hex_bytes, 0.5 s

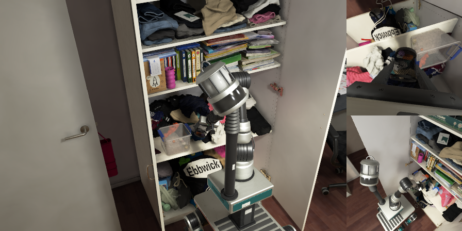R 111 1242 1753, -31 75 59, -94 -34 -5, 73. Camera 2110, -4 54 84, 100 7 0

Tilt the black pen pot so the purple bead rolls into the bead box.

7FA9F9739849937D8A72B
